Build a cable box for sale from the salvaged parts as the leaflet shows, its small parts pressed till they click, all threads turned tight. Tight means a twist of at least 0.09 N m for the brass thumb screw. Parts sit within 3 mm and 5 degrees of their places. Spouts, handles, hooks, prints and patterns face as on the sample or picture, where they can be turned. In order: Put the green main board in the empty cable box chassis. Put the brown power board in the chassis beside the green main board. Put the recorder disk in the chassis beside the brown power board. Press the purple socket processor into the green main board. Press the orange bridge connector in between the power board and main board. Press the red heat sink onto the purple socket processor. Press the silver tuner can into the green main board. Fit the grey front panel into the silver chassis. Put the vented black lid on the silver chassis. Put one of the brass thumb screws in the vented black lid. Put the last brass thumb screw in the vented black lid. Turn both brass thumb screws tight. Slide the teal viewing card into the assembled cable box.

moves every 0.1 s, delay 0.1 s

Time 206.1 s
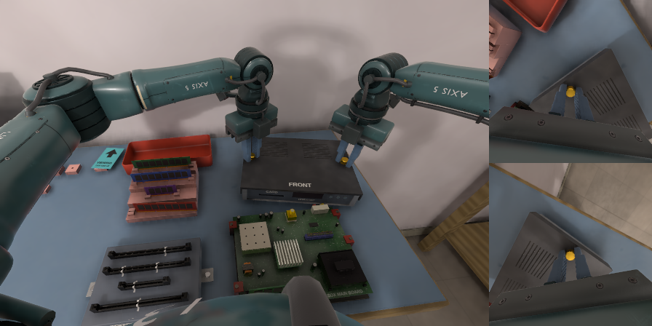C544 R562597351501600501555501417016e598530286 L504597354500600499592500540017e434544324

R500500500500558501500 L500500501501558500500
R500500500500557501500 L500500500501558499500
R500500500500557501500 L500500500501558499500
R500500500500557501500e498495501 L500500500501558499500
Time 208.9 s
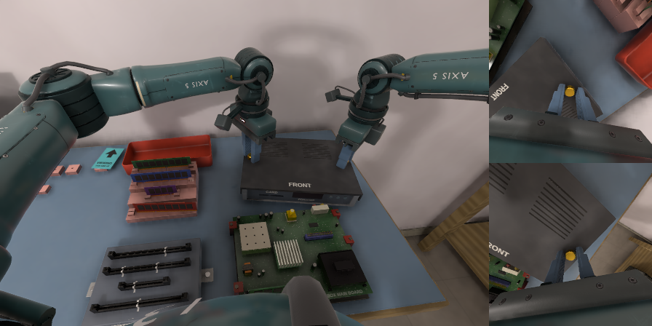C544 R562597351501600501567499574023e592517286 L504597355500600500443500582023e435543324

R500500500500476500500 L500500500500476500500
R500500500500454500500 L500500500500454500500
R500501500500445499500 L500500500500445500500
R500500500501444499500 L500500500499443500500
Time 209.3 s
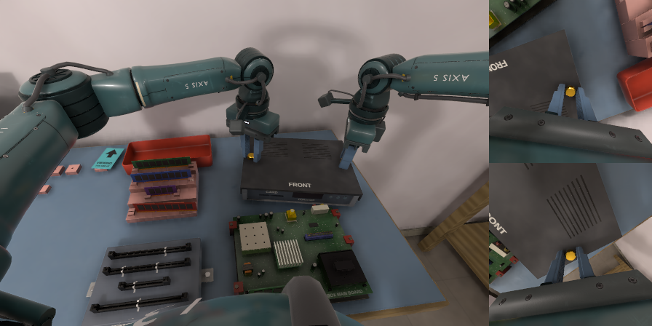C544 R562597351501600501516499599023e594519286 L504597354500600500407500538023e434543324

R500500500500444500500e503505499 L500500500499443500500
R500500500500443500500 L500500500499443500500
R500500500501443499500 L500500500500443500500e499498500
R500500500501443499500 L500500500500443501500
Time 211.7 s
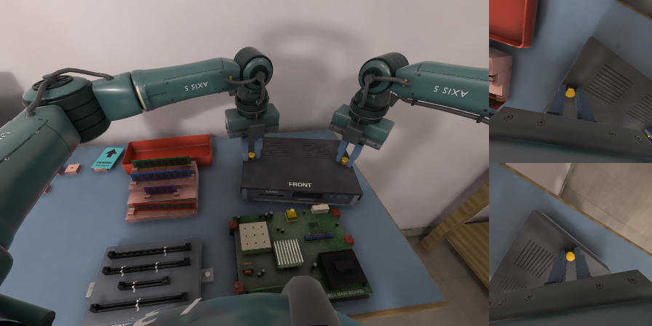C544 R562597351501600501567500426016e599531286 L504597354500600500597500525017e434545324

R500500500500552501500e499494500 L500500500500523500500
R500500500500553501500 L500500500501543500500
R499500500500553501500 L500500500501551500496
R499500500500553501500 L500500500500553500500
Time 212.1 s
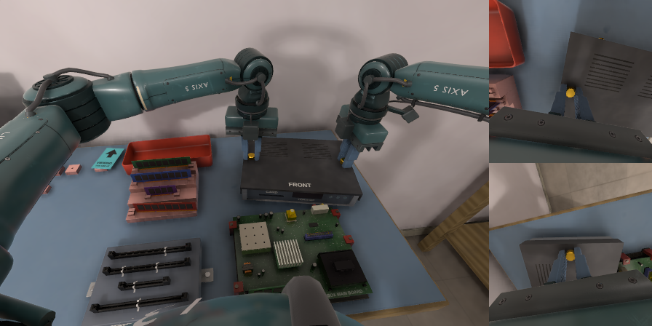C544 R562597351501600501493501400016e598529286 L504597355500600500596500472016e434545324

R499500500500553501500 L500500500500553500500
R500500500500553501500 L500500500501554499500
R500500501500554501500e498495500 L500500500501554499500
R500500501500554501500 L500500500500553500500e500496500
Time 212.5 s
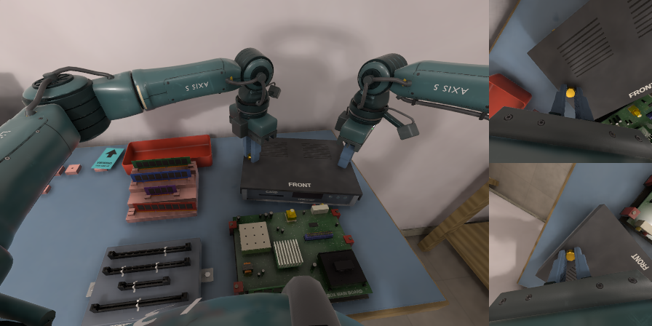C544 R562597351501600501423502436016e597527286 L504597355500600500545500411016e434544324

R500500501500554501500 L500500500500553500500
R500500501500553501500 L500500500500554500500
R500500501500553501500 L499500500501553500500
R500500501500553501500e497493500 L499500501501553499500
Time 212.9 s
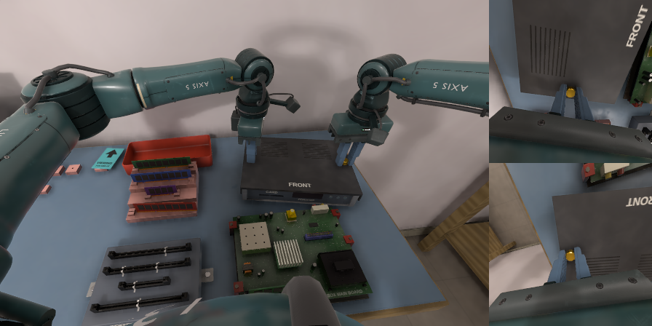C544 R562597350501600501401501512016e596525286 L504598354500600500466500406016e434543324

R500500501500553501500 L500500501501553499500
R501500501500553501500 L500500501501553500500
R501500501500554501500 L500500501501554500500
R501500501500554501500 L500500501501554500500
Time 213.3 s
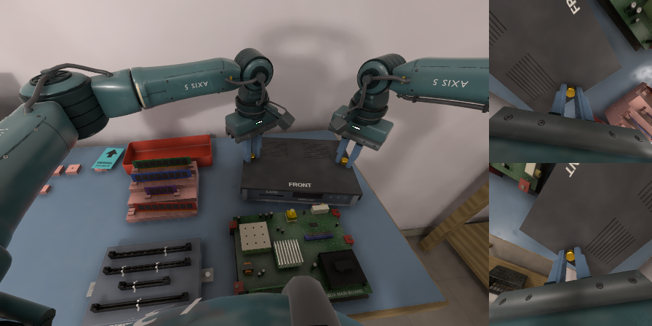C544 R562597351501600501440500580016e595522286 L504598354500600500409500459016e434543324

R501500501500554501500 L500500501501554500500
R501500501500554500500e495491500 L500500500501555500500
R501500500500554500500 L500500500500555500500
R500500500500552500500 L500500500500552500500
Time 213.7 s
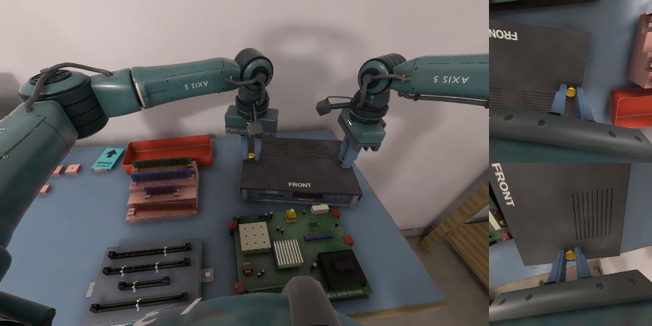C544 R562597351501600501516499599017e593519286 L504598355500600500408500539017e434543324

R500500500500538501500 L500500500500537500500
R500500500500522501500 L500500500500522500500
R500500500500510500500 L500500500500510500500
hold
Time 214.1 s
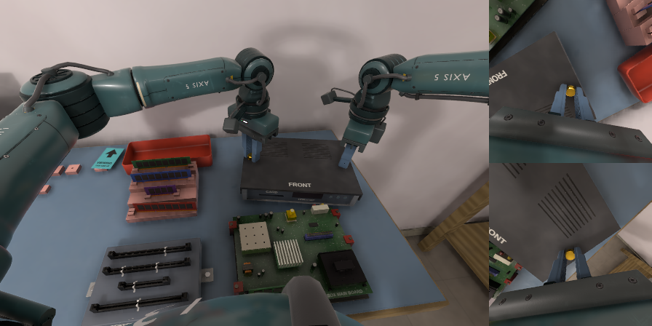C544 R562597351500600501552499585016e593518286 L504598355500600500428500570017e435543324

L500500500500501499500
R500500500500501500500
hold
R500500500500500500510 L500500500500500500510
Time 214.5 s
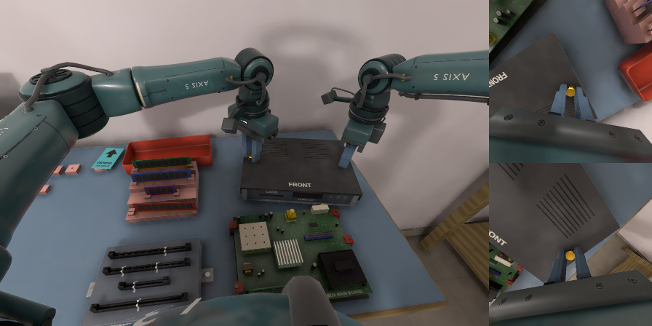C544 R562597351501600501553499585016e593518286 L504598355500600500429500570017e434543324

R499500500500500500506 L500500500500500500506
hold
hold
R500501500500497500500 L500500500500497500500
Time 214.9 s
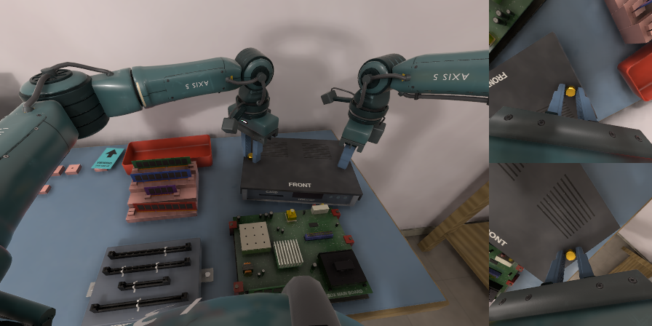C544 R562597351501600501553499585022e593518286 L504597355500600500429500570023e435543324

R500500500500479500500 L500500500500479500500
R501500500500460500500 L500500500500460500500
R501500500500451499500 L500500500499451500500
R500500500501450499500 L500500500499450500500
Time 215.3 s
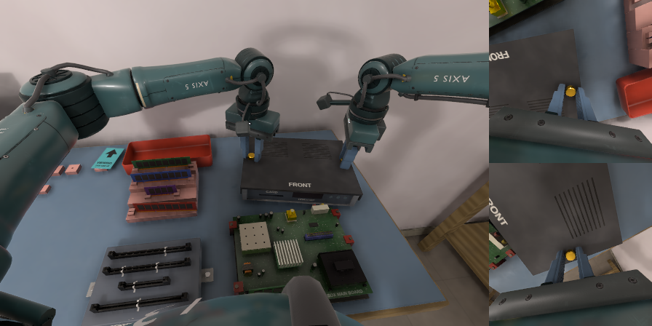C544 R562597351501600501504499600022e594520286 L504597355500600500404500527023e434543324

R500500500501450500500 L500500500500450500500e499497500
R500500500500453500490e501503500 L500500499500453500490
R500500500500471499500 L500499500499471500500
R500500501500490499500 L500500500499490500500
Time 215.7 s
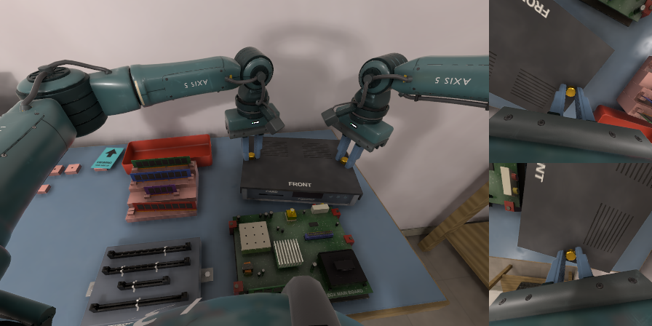C544 R562597351501600501445499584017e595521286 L504597354500600500406500466017e434542324

R500500500
R500500500500501500500 L501500500500501500500
R500500500500508501495 L501500500500508500495
R500500500500515501500 L501500500501515500500
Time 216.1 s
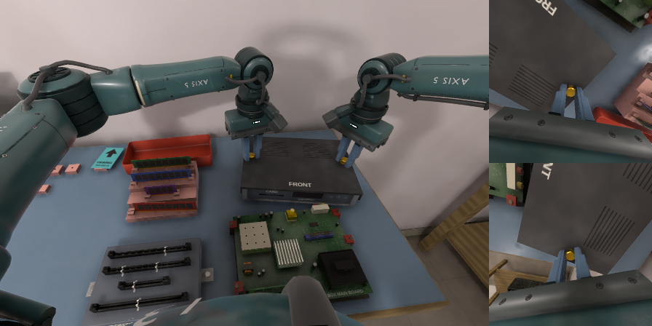C544 R562597351501600501447500585016e595521286 L504597354500600499405500468017e435542324

R500500500500516500500 L500500500501516499500
R500500500500513500500 L500500500500513499500
R500500500500508500500 L500500500500507500500
hold
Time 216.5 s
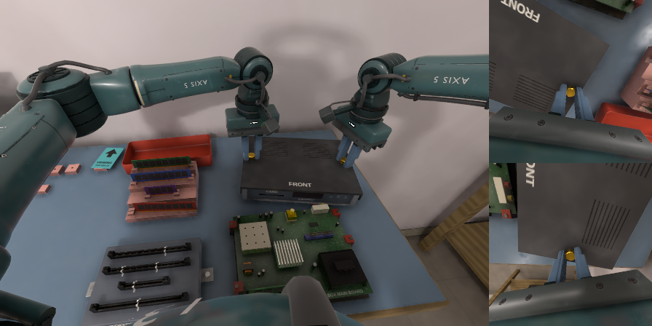C544 R562597351501600501463499593016e594521286 L504597354500600500401500485016e434542324

L500500500500501500500
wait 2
R500500500500501500500 L500500502500501500500
R500500500500502500500 L500500505500503500500
R499500500500505500500 L500500510501505500500
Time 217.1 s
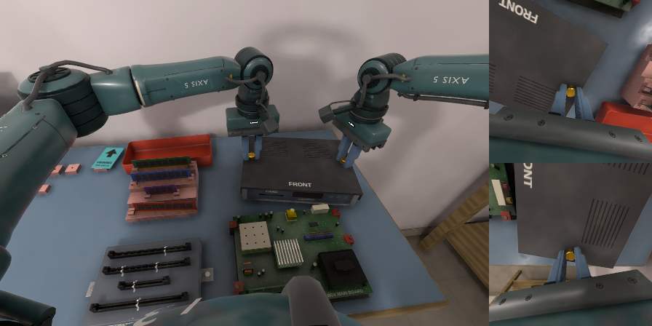C544 R562597351501600501465499594016e594521287 L504597355500600499401500488016e435542325

R498500500500507500500 L500500516501506499500
R497500500500508501500 L500500522502507499500
R496500501500509501500 L500500525502508500500
R496500501500509500500 L501500525502509500500
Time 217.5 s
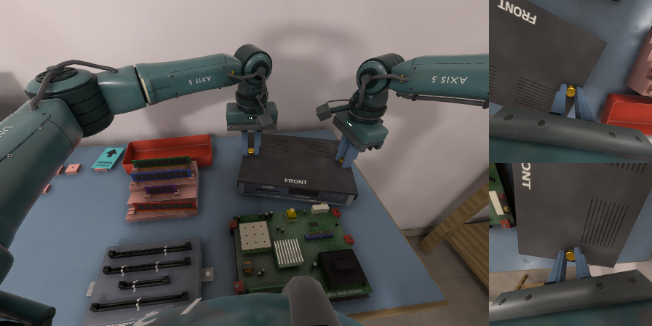C544 R561597351501600501477499597016e594520287 L504597361500600499400500500016e438542325

R497500501500509500500 L502499524502509499500
R497500501500509500500 L503499523501509499500
R496500500499509500500 L503500522501509499500
R497500500499508500500 L503500520501508499500
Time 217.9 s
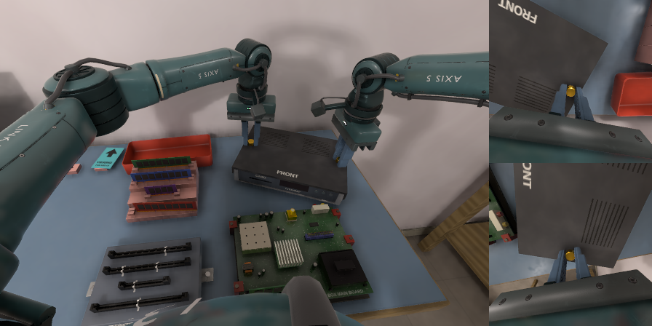C544 R559597351501600501492499600016e592520287 L504597370499600499401500515016e444542325

R497500500499506500500 L503500517502506499500
R498500500500504500500 L502500512502504499500
R499500499500502500500 L502500508501502499500
L501500506501501499500
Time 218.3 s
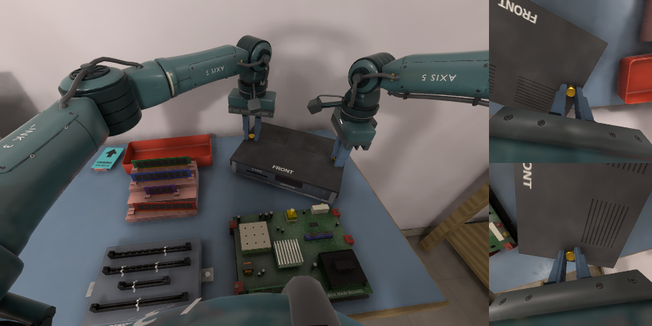C544 R558597352501600501499499600016e591520288 L505597375499600499402500522016e448542325

hold
R499500499499500500500
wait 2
R500500500499504500500 L500500502502504499500
R500500500499508500500 L500500501502508499500
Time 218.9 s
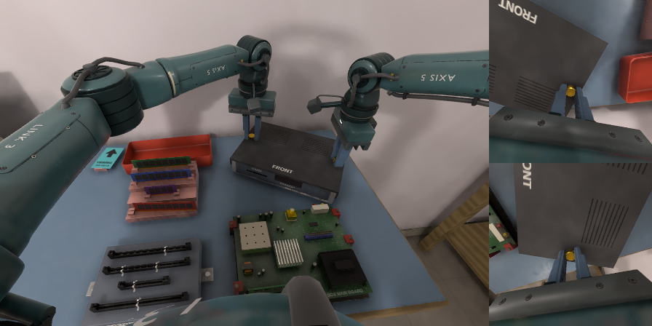C544 R558597352501600501502499600016e591520288 L504597375500600499403500525016e448542325

R501500500500510500500 L500500500501510499500
R501500500500511500500 L500500500500511500500
hold
R500500500500503500500 L500500500500503500500
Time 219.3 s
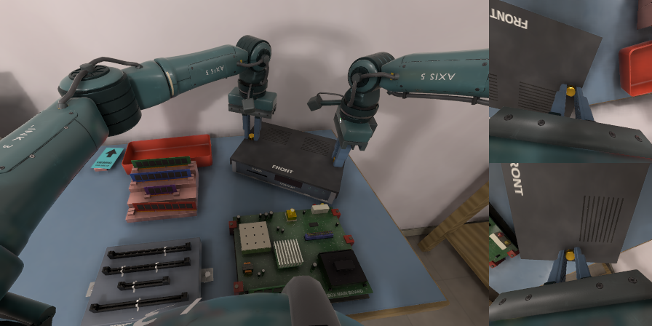C544 R558597351501600500514499599016e590519288 L505597375500600500407500536016e448542325

hold
hold
R500500500500500500510 L500500500500501500510
hold
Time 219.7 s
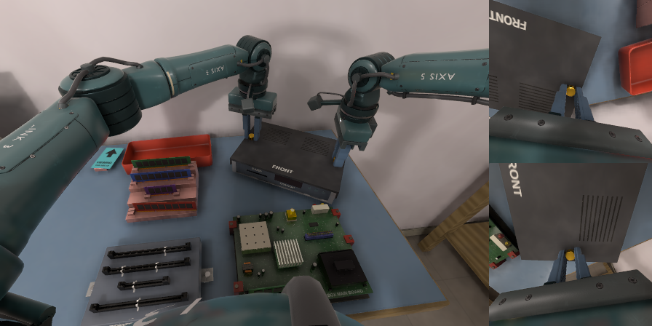C544 R558597351501600500515500599017e590519288 L505597375500600500407500537021e448542325

hold
hold
R500498500 L499497500
R499489500 L496484499
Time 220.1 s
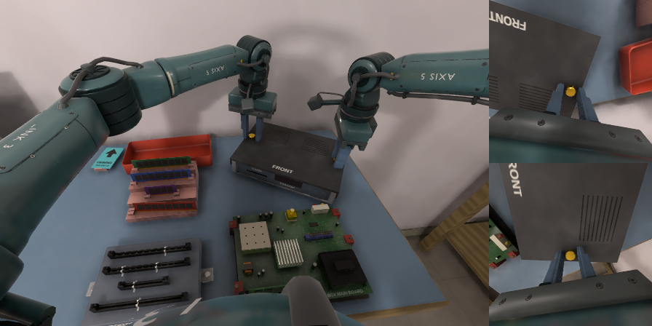C544 R558596351501600500515500599026e591519288 L504597375500600499407500537026e448541325

R498479499500496500500 L491472497500498500540
R490477495500481501500 L472476491500494500500
R482480493501467501488 L452489485500491500500
R480482495500464500500 L442499483500490500500
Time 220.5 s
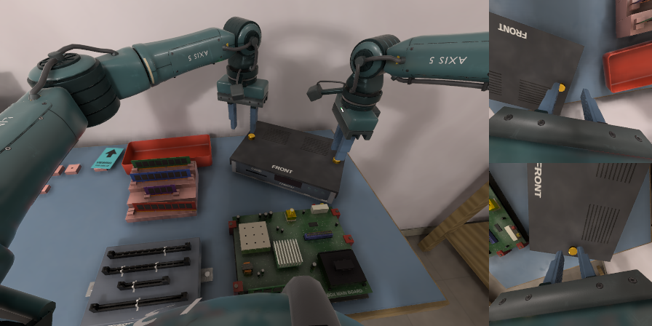C544 R554588350500600501488499599022e591515287 L492588371500600500405500530051e433538324

R483484498500469500500 L441504482500489500500
R490495500500481501500 L441507483499490500500
R496506500500493500500 L440507484499491500500
R499507500 L439507486499492500500
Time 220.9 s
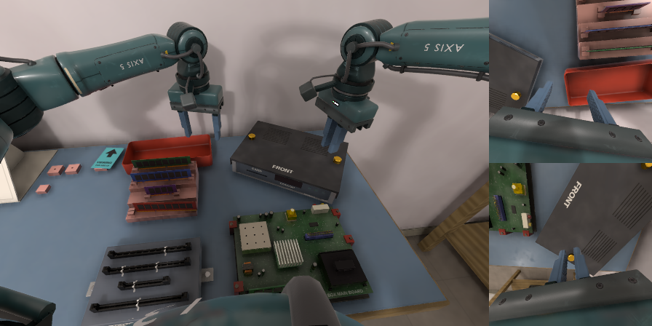C544 R549585349500600500458499591014e589516288 L466590364500600500401500515066e408539316

R500503500500500500500 L439507487499493500500
L440507489500495501500
L439507491500496501500
L440507493
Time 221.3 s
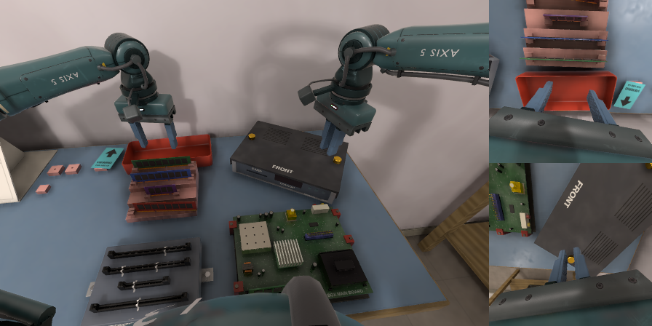C544 R549586349500600500458499591014e589516288 L439593359500600500400500507066e389541302

L439506495500499500500e473498470
L439506496500499500500e477497470
L442506496
R500500500 L451510496
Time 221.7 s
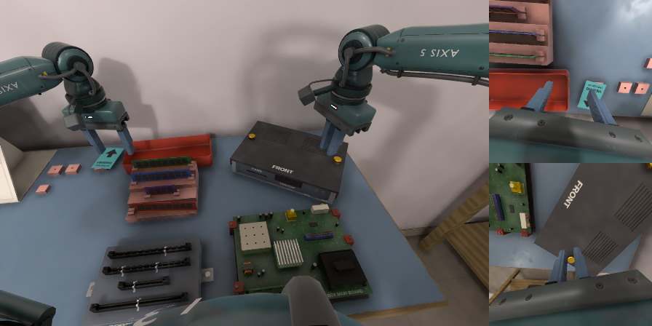C544 R549586349500600500458499591014e589516288 L413596357500600500400500505066e379541289

L462514497
L479516498
L493515500
L499510501
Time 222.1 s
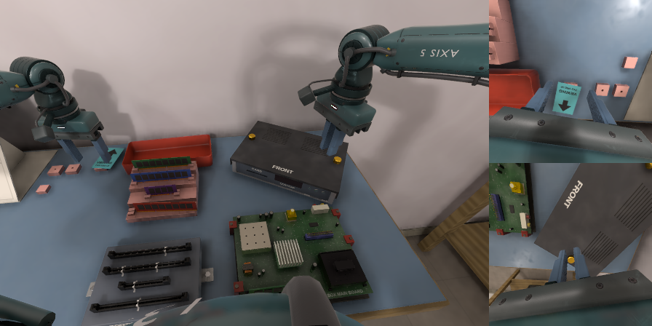C544 R549586349500600500458499591014e589516288 L402602356500600500400500505066e377542284

hold
L500500500
hold
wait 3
L501508501
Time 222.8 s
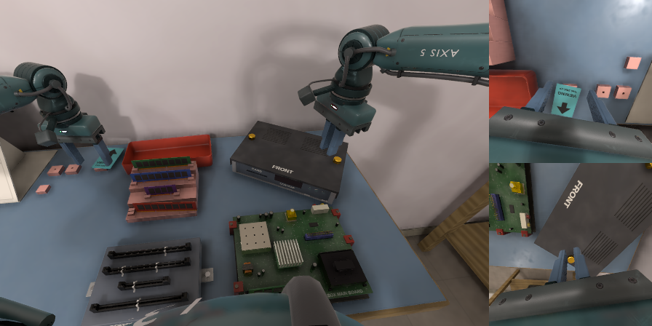C544 R549586349500600500458499591014e589516288 L402603356500600500400500505066e377542285

L502515502500500501500
L501515502
L501511501
L501506500
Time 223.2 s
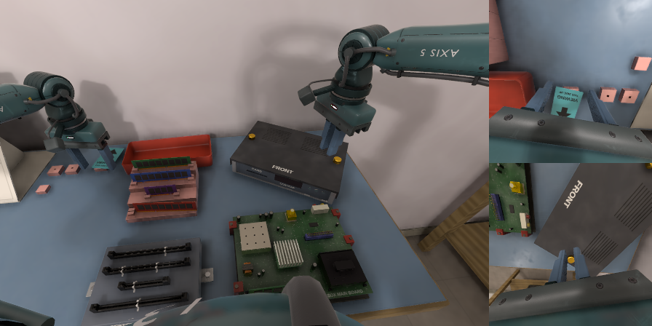C544 R549586349500600500458499591014e589516288 L402609356499600500400499505066e378543286

hold
L500500500
L500500500500500500497
hold
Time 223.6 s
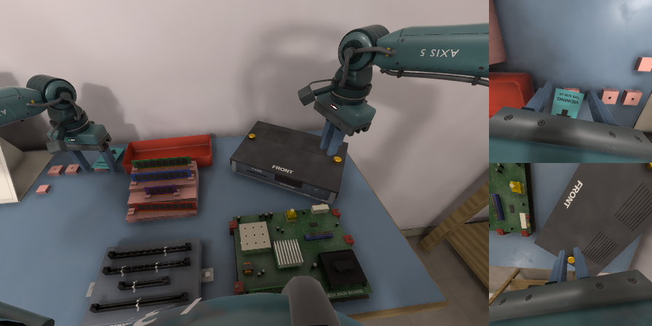C544 R549586349500600500458499591014e589516288 L402610356499600500400499505063e378543286

L500500500500500500497
hold
L500500500500500500497
hold
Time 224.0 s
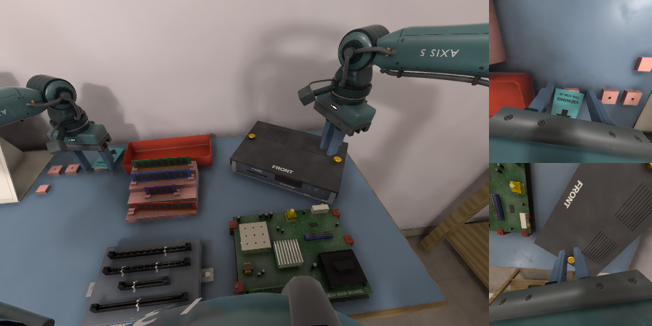C544 R549586349500600500458499591014e589516288 L402610356499600500400499505057e378543286

L500500500500500500497
hold
L500500500500500500497
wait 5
R494506499500489500500 L501483499
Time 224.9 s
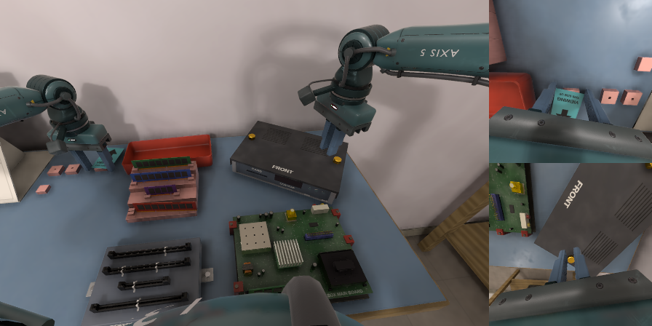C544 R549586349500600500458499591014e589516288 L402610356499600500400499505053e378543286

R489512498500481500500 L504465498500501500500
R492516498500486500500 L514454494
R497515499500494500500 L526452488500502500500
R500510499 L540463482500503500500
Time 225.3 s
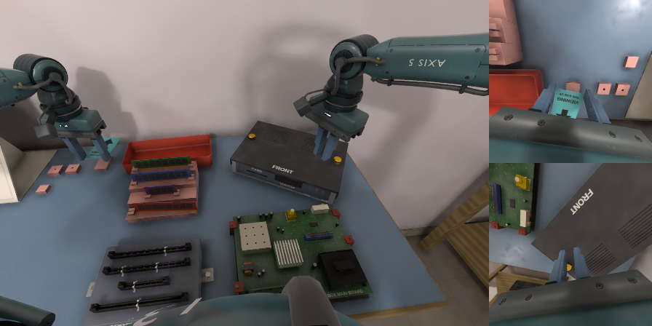C544 R546591349500600500442500581014e588519289 L407594354499600500400499506053e377540285

L550479477499504500500
Re500499500 L556492475499504500500e507495511
L558499475499505500500
L559501475499505499500
